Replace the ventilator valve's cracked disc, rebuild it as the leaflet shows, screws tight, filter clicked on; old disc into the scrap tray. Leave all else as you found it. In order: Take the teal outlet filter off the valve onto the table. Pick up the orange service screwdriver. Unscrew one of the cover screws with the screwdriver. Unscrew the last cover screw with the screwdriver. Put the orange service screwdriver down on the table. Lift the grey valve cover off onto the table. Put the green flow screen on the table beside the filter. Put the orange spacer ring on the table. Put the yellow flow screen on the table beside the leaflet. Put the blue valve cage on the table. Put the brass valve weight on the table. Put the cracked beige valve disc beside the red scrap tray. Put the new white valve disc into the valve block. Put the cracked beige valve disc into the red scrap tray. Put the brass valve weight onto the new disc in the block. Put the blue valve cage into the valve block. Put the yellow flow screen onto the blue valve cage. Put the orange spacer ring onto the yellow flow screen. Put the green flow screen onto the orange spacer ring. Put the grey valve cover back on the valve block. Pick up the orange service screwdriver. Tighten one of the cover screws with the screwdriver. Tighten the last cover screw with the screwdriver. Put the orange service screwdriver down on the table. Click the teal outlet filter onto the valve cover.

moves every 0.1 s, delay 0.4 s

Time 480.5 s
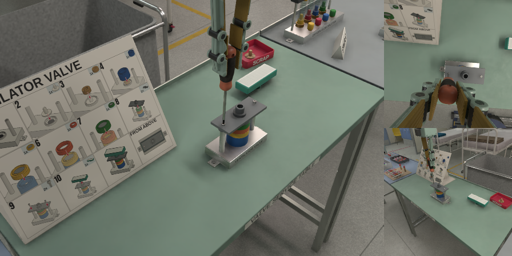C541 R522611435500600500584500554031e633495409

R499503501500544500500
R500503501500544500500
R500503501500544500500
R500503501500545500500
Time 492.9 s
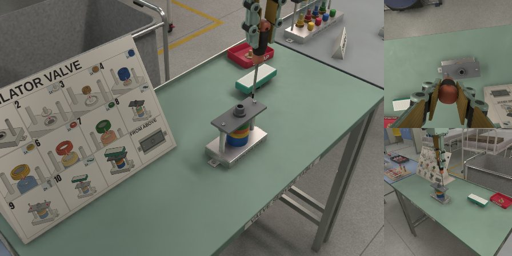C541 R541607454500600500422500438031e647483417

R501500500500493500500
hold
hold
R500501500
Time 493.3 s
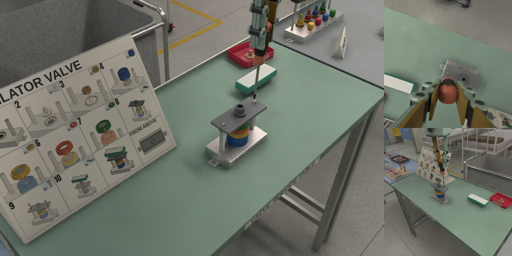C541 R542608456500600500449500414031e647483418

R500503500500499500500
R500504500
R500505500
R500505500
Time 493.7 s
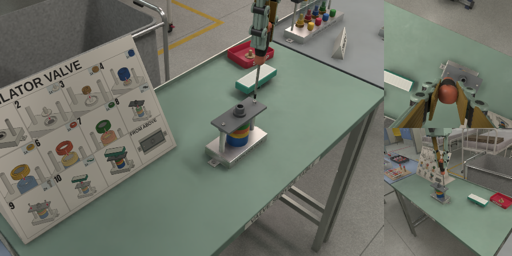C541 R542608456500600500450500413031e647483418

R500506500500503500500
R500504500500517500500
R500503500500533500500
R500503500500542500500
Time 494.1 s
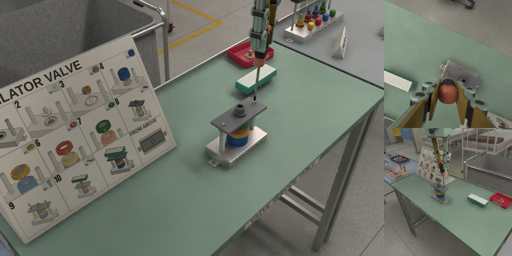C541 R542610456500600500451500413031e647484418

R500503500500543500500
R500503500500543500500
R500503500500544500500
R500503500500544500500
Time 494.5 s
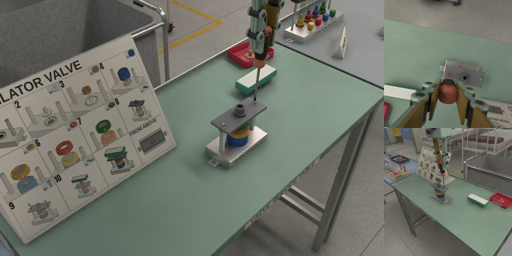C541 R543610456500600500422500437031e647484418

R500503499500543500500
R500503499500543500500
R500503500500544500500
R500503500500543500500
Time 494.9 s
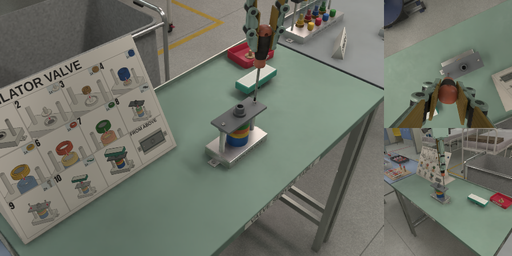C541 R543610455500600500400500494031e647484418

R500503500500543500500
R499503500500544500500
R499503500500544500500
R499503500500543500500
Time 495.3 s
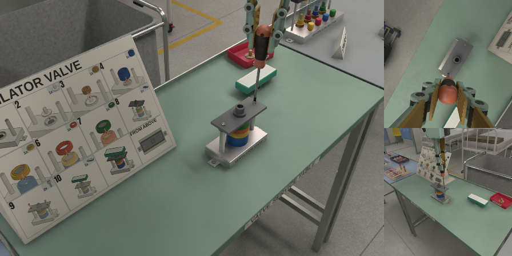C541 R543610455500600500415500553031e647484418

R500503500500543500500
R500503500500543500500
R500503500500544500500
R499503500500544500500
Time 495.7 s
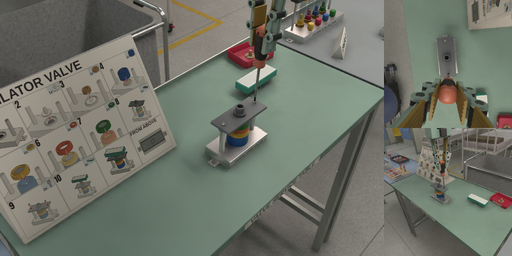C541 R543610455500600500461500592031e647484418

R499503500500544500500
R499503500500543500500
R499503500500543500500
R499503500500543500500
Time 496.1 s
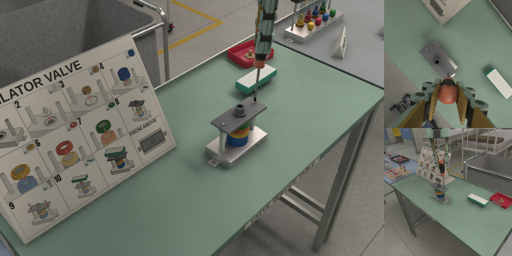C541 R543610455500600500522500598031e647484418

R499503500500543500500
R499503501500543500500
R500503501500543500500
R500503501500543500500
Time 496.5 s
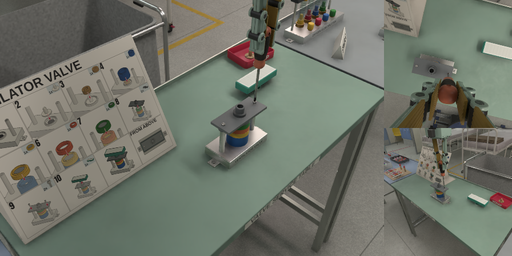C541 R543610455500600500574500567031e647484418

R500503500500544500500
R499503500500544499500
R499503500500544499500
R500503501500543500500
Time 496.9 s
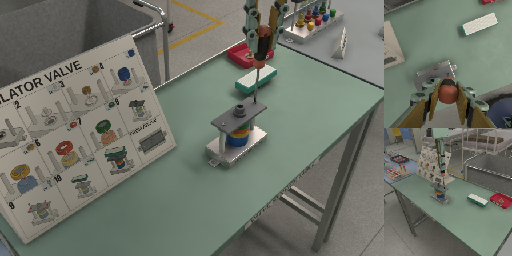C541 R542610455499600500599501512031e647484418

R501503501500543500500
R500503501500543500500
R499503501500544499500
R500503500500542500500
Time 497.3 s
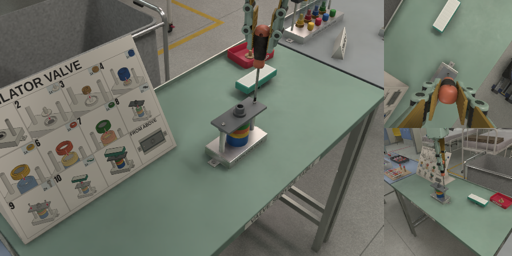C541 R542610455500600500588500452031e646484418

R501503500500528500500
hold
hold
hold
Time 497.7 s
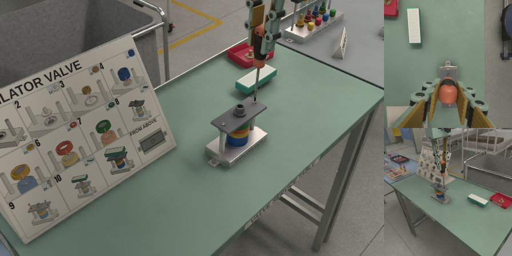C541 R542610455500600500544500410031e646484418

R500499500
R500495500500498500500
R500494500500483500500
R500496500500467500500
